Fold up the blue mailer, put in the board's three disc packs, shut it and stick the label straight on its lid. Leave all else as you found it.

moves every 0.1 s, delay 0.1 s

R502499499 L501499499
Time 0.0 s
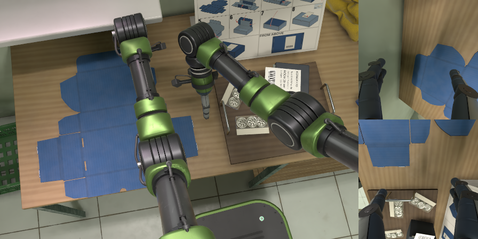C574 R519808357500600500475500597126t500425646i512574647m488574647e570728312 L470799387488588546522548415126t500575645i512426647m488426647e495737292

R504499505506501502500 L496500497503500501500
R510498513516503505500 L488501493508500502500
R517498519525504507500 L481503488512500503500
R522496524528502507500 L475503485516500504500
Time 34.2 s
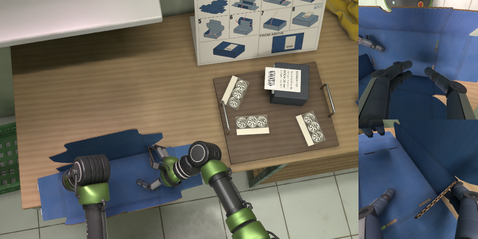C574 R475834305425560528523484596096t500444645i512557647m488557647e556767234 L437817289516599506404517480024t500521646i512480647m488480647e457770205

Rt500498501 L435504497502495485500t500493498i500506499m500506499
L433513499502495488500t500503502i500499501m500498501
L435518502503493490500t500498499i500503499m500502499
L441525511503491491500t500503502i500499501m500499501
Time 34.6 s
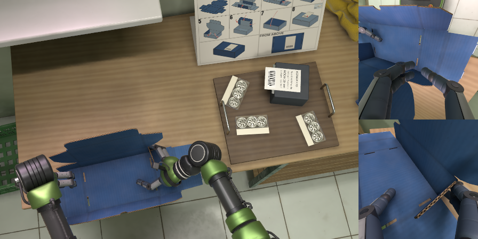C574 R475834305425560528523484596096t500444646i512557647m488557646e556767234 L416816288536593510411537474012t500515644i512485646m488485646e449769210

Rt500499500 L452532523504490492500t500497500i500502500m500502500
Rt500501500i500498500m500498500 L466534537503489493500t500491497i500507498m500506498
L483531544502490495500t500501500i500500501m500500501
Rt500499500 L505523542501492498500t500504501i500498501m500498501
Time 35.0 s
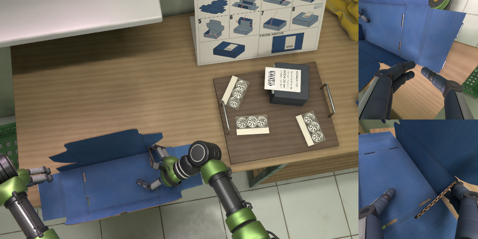C574 R475834305425560528523484596096t500444646i512557647m488557646e556767234 L398826295545588518419548466008t500512644i512487646m488487645e437764221

Rm500499500 L523514530502495502500
Ri500499500 L533506508504496506500t500502501
L534502487507497509500
L528501470511500510500
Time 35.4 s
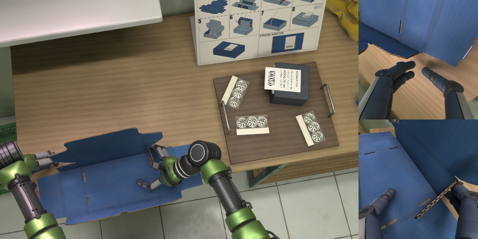C574 R475834306425560527523484596096t500444645i512557646m488557646e556767234 L401832306543587523422549461013t500516645i512486647m488485646e436761227

L524501462513503509500
Rt500498500 L527502463512505508500
Rt500499500i500499500 L533502470510507507500
L540501483506508506500
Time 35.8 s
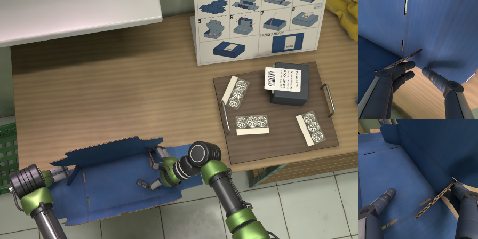C574 R475834305425560528523484596095t500445645i512557646m488556646e556767234 L411832296534588534416544468014t500516645i512485647m488485646e449769207

Rt500500501i500498500m500497500 L542501495503509504500i500499500
L540500507
L534500515
L527500520500501500500
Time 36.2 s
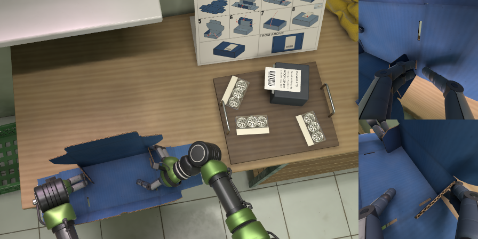C574 R475834305425560528523484596095t500444646i512556646m488556646e556767234 L425833292532588536411541479013t500516645i512485647m488486646e456771197

Rt500501500 L519500519
L511499513m500498501
L503499504
L495500494
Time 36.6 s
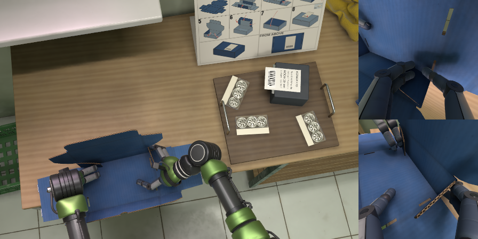C574 R475834305425560527523484596095t500444645i512556646m488556646e556767234 L432833299532588535411540479014t500516645i512485647m488486646e456771201

L488500486
L480500480m500499500
L477500480500499500500
L483500486
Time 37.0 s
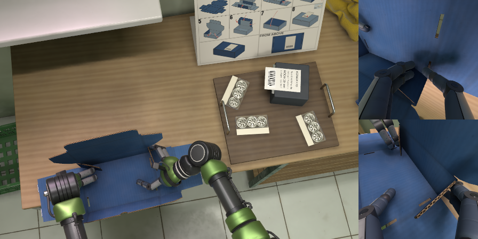C574 R475834305425560528523484596095t500444645i512556646m488556646e556767234 L429833295532588536411541479014t500516645i512485647m488484647e456771198

hold
L498500498500500500500m500501500
hold
hold
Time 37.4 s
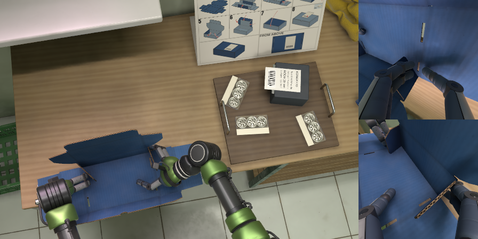C574 R475834305425560528523484596095t500444645i512556646m488556646e556767234 L425833292532588536411541479015t500516645i512485647m488484647e456771197

hold
L490500498500498499500
L478499495500497499500
L464498492496498497500
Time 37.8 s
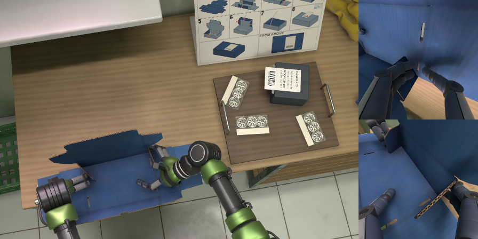C574 R475834305425560528523484596095t500444645i512556646m488556646e556767234 L424833292532588536411541478014t500516645i512485647m488485647e456771197

L456496487491501495500
L455494474485507493500
L461493458481512492500
L474494444485512494500
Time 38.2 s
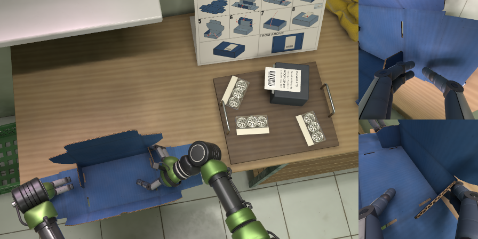C574 R475834305425560528523484596095t500444645i512556646m488556646e556767234 L410832287537588528414544475014t500516645i512485647m488485647e451770203

L487496436491509496500
L500499432496505498500
L510502435498503499500
L522504450
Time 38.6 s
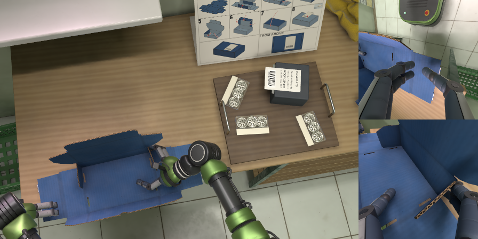C574 R475834305425560528523484596095t500444645i512556646m488556646e556767234 L404830266545588512414547479014t500516645i512485647m488485647e452771199

L530505470
L531505496
L526505517500500501500
L516504534500500501500
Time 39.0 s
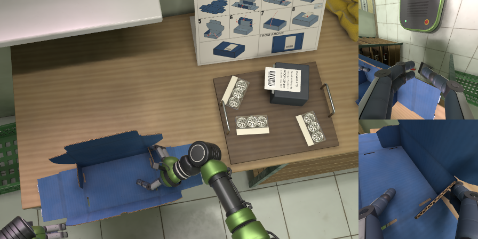C574 R475834305425560528523484596095t500444645i512556646m488556646e556767234 L412832253545589510414546480011t500516645i512485647m488491645e462771188

L509503543m500484506
L510500547499500502500m500477509
Rm500498501 L518499544498501502500m500473510
L526494537498501504500m500479506
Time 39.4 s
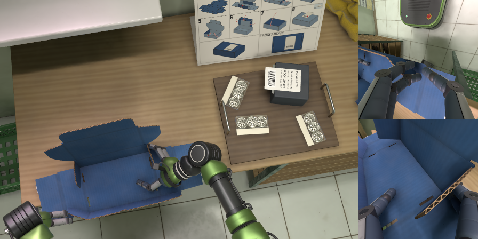C574 R475833305425560527522485596094t500445645i512557646m488556646e556767234 L416831265544589511413546480010t500516645i512485647m488493644e457771193

L533490525499500504500
L538492511m500494501
L540495500m500499500
L536500493500500500500m500505499
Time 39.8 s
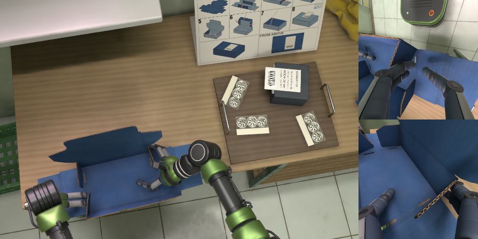C574 R475834306425560527523485596096t500443645i512557646m488556647e556767234 L426829276540591509411541480020t500516645i512485647m488474650e456771196

L529503489m500510498
L521505489m500510497
L513504492
hold
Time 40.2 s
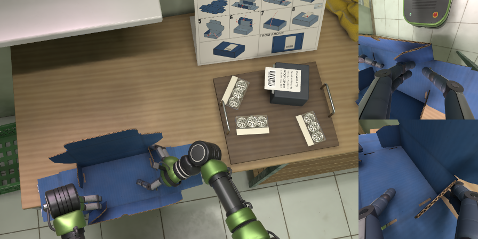C574 R475834305425560527523485596095t500444645i512557646m488556647e556767234 L437830273539591509411540480015t500516645i512486646m488482648e459771190

L498500500
L485496506m500501500
L472492511
L466493509
